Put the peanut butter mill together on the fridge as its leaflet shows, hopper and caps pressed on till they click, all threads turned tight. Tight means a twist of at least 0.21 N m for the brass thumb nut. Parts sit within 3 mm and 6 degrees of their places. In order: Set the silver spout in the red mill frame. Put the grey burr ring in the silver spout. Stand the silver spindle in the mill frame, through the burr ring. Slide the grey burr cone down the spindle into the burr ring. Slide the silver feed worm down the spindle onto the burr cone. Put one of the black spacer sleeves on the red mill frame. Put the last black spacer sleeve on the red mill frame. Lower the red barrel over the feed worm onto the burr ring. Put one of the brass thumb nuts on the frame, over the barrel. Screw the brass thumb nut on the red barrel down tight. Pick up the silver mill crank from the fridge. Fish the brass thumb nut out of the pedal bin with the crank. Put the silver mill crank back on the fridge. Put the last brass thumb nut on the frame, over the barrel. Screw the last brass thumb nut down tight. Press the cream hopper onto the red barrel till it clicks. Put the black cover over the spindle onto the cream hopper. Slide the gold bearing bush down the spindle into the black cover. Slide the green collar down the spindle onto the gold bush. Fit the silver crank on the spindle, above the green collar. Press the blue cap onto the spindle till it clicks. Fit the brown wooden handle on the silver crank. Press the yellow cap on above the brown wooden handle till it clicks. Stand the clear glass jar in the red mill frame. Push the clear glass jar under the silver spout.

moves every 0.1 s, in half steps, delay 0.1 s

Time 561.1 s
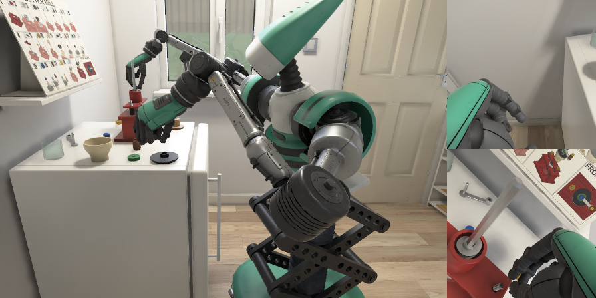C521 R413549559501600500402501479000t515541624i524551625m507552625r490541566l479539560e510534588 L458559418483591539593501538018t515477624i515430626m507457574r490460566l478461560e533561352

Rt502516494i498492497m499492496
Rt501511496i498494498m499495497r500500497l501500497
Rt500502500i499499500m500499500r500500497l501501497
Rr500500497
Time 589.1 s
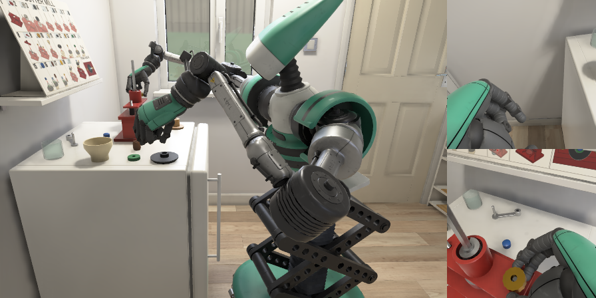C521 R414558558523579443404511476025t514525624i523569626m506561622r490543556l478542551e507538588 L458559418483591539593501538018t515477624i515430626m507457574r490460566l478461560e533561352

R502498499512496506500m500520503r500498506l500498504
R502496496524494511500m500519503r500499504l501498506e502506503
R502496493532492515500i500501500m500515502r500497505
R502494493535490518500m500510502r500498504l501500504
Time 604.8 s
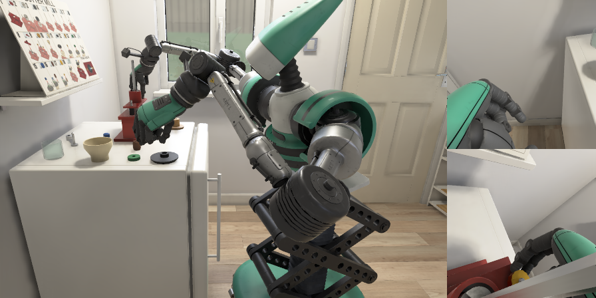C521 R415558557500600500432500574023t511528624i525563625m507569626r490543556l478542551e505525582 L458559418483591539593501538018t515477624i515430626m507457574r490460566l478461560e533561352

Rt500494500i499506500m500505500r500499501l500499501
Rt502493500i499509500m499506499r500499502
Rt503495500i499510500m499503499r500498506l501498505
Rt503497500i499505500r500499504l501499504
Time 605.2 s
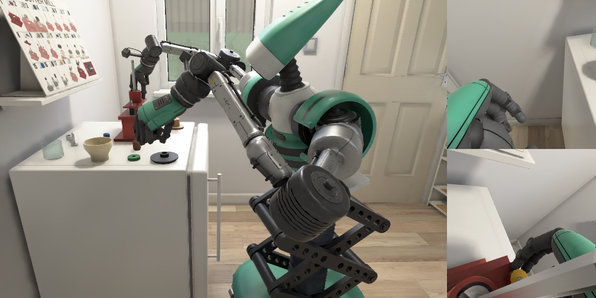C521 R415558557500600500433500574036t512522624i524571625m507574625r490542557l478541552e505525582 L458559419483591539593501538018t515477624i515430626m507457574r490460566l478461560e533561352

Ri499501500m499499500r500498507
Rl501499503
Rt501500500r500499504
Rr500500502l500499503
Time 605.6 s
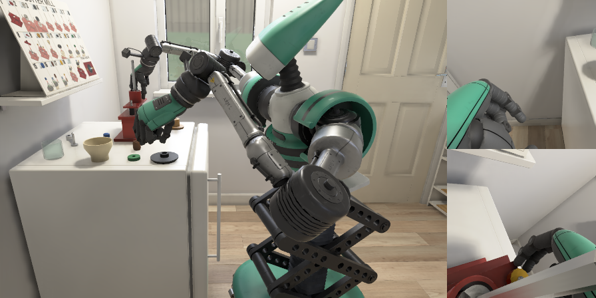C521 R415558557500600500432500574038t514520624i523574625m506574625r490540564l479539557e505525582 L458559418483591539593501538018t515477624i515430626m507457574r490460566l478461560e533561352

hold
Rr500500501
R500490500
R501474502
R505464509l500500501
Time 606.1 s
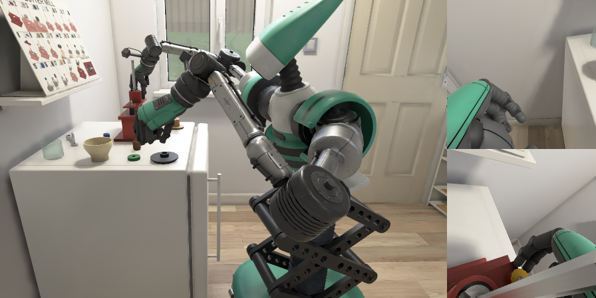C521 R415556557500600500432501574038t515520624i523574625m506574625r490540566l478539559e505524581 L458559418483591539593501538018t515477624i515430626m507457574r490460566l478461560e533561352

R507470525
R510480548499498496500
R514484573497494490500
R515486590494488482500
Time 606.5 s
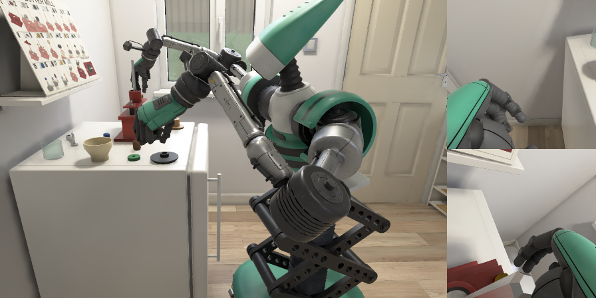C521 R416551563502600499432502573038t515520624i523574625m506574625r490540566l478539560e507526583 L458559418483591539593501538018t515477624i515430626m507457574r490460566l478461560e533561352

R514486601491484476500
R511486607490482472500
R505484606493482472500
R507478602493482472500
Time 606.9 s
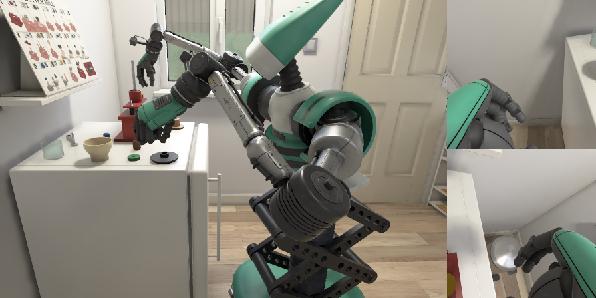C521 R420549583519598494426519565038t515520624i523574625m506574625r490540566l478539560e507526583 L458559418483591539593501538018t515477624i515430626m507457574r490460566l478461560e534561352

R513472594496482472500
R524468588496482472500
R537468585496482472500
R540474573497486477500
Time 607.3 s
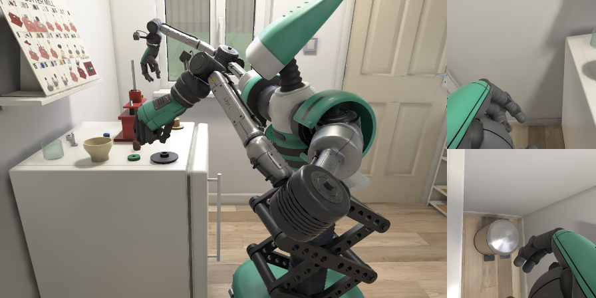C521 R424543602539592493424536554038t515520624i523574625m506574625r490540566l478539560e499519575 L458559418483591538593501538018t515477624i515430626m507457574r490460566l478461560e533561352

R533482551499490483500
R524488537500492487500
R518492529500492490500e438508442
R512496518e445512447
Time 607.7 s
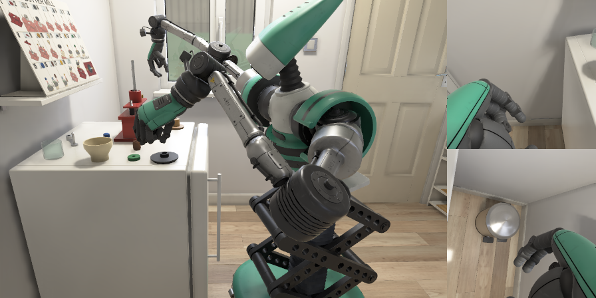C521 R431539612550587494425546548038t515520624i523574625m506574625r490540566l478539560e490519566 L458559418483591538593501538018t515477624i515430626m507457574r490460566l478461560e533561352

R505498506502498496500e471510470
hold
hold
hold
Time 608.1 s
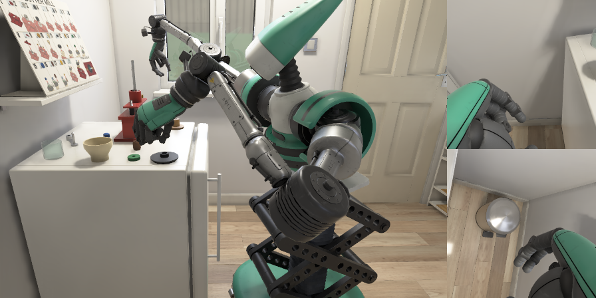C521 R432539614552585495426548547038t515520624i523574625m506574625r490540566l478539560e486520562 L458559418483591539593501538018t515477624i515430626m507457574r490460566l478461560e534561352

hold
R494476477497502505500m500499500e524486514
R493452449495506509500t500504500i500496500m500495500e541468523
R492430425494508515500e547462521
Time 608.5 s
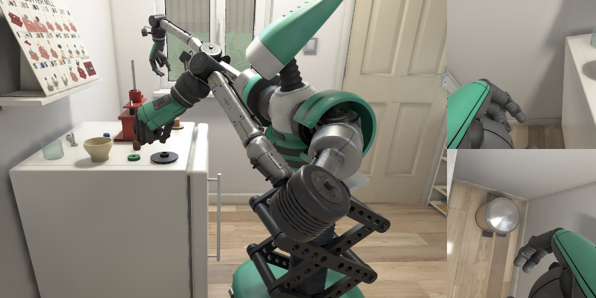C521 R431536611550586493425547547038t515520624i523573625m506573625r490540566l478539560e490517565 L458559418483591538593501538018t515477624i515430626m507457574r490460566l478461560e533561352

R491428415494510515500m500495500e535464508
R488428407492510516500t500503500i500497500e527468499
R488432405491512517500t500503500i500499500e519468495
R490436403490512516500t501515497i499494499m500493498r500500498l501501498e518474488
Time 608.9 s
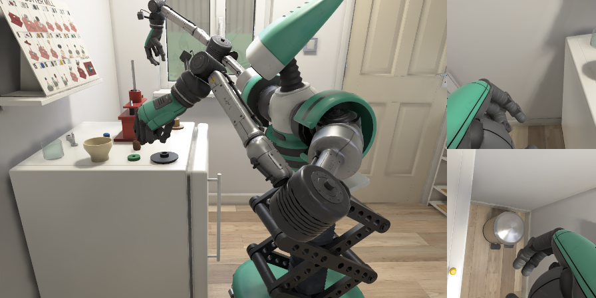C521 R428522594540591487424541550028t515525624i523569625m506568625r490540566l478539560e497510565 L458559418483591539593501538018t515477624i515430626m507457574r490460566l478461560e533561352

R490440401491510517500t500499500i500501500m500499500r500501500l501501500
R492444397492510516500t501509498i500495499m500495498r500500498l501501499
R494452393492510516500t500494502i501501501m500504501r500500501l500500501
R494460390492510516500m500503501
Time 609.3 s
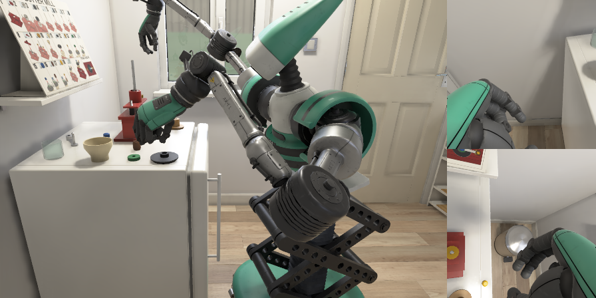C521 R426511573528594480423534554018t515532623i523566624m506564624r490540565l479540559e500505564 L458559418483591539593501538018t515477624i515430626m507457574r490460566l478461560e533561352

R495472387492510516500
R496486386492512516500
R496498386492512516500
R496516388491510517500
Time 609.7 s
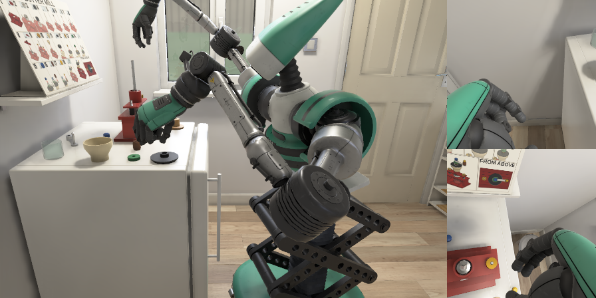C521 R423507547513596474424527559025t515527625i524567625m506567625r490540566l479539560e503503564 L458559418483591539593501538018t515477624i515430626m507457574r490460566l478461560e533561352

R493532391492510519500
R489548396494510518500
R485560404494510518500
R477574413494510518500
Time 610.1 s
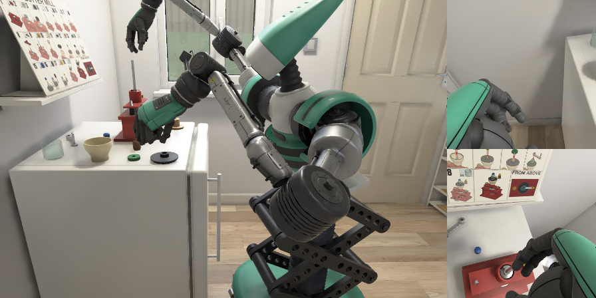C521 R421514528501595470425520563025t515527625i524567625m506567625r490540566l479539560e504505566 L458559418483591538593501538018t515477624i515430626m507457574r490460566l478461560e533561352

R469584425494512518500e482520506
R460590437494512518500e472526504
R452592446494510518500
R447592455494510518500
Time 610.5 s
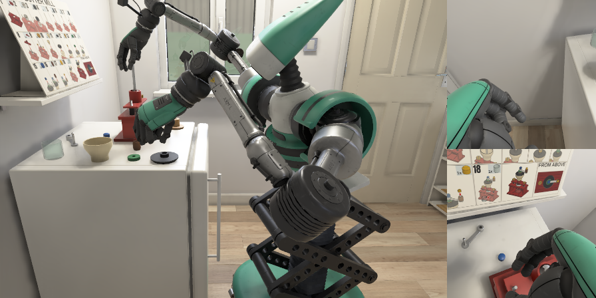C521 R414531513486594467428513568025t515527625i524567625m506567625r490540566l479539560e500509567 L458559418483591538593501538018t515477624i515430626m507457574r490460566l478461560e533561352

R440592463494510518500
R432590472496510518500
R424588478496510518500
R418584486496512518500
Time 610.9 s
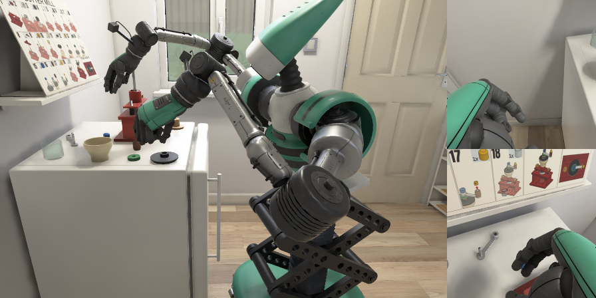C521 R402549506473590466431507572025t515527625i524567625m506567625r490540566l479539560e493511563 L458559418483591538593501538018t515477624i515430626m507457574r490460566l478461560e533561352

R414580492496512518500
R411576497498510517500
R408572499498508514500e449546464
R408564504499504508500e445562467
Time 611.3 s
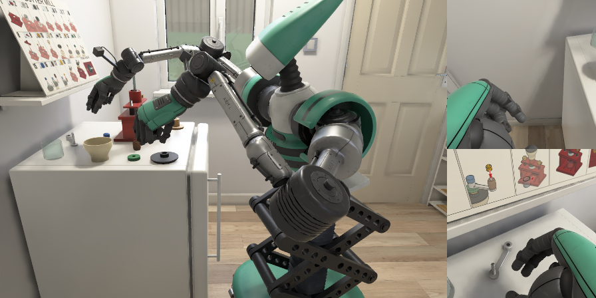C521 R382566504461586466436501577025t515527625i524567625m506567625r490540566l479539560e483517555 L458559418483591538593501538018t515477624i515430626m507457574r490460566l478461560e533561352

R419556508e453556466
R448532508e474532477
R478510505
hold
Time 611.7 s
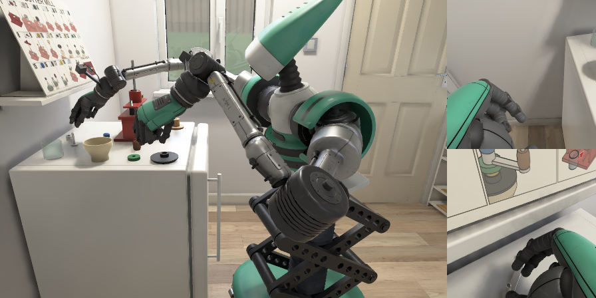C521 R371574505459585466437500577025t515527625i524567625m506567625r490540566l479539560e477525550 L458559418483591538593501538018t515477624i515430626m507457574r490460566l478461560e533562352

hold
hold
hold
hold
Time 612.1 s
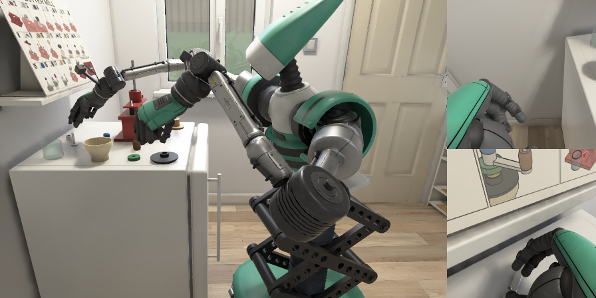C521 R371574505459585467437500577025t515527625i524567625m506567625r490540566l479539560e477525550 L458559418483591539593501538018t515477624i515430626m507457574r490460566l478461560e533562352

R500498503
hold
hold
hold
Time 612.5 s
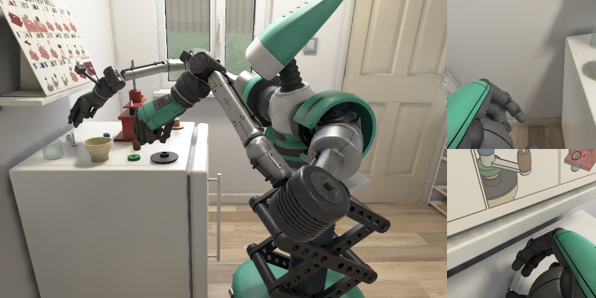C521 R370574505459585467437500577025t515527625i524567625m506567625r490540566l479539560e477525550 L458559418483591539593501538018t515477624i515430626m507457574r490460566l478461560e533562352

R496514498i500499500m500499500
R495530497
R493542495
R492542493500498500500
R492540493
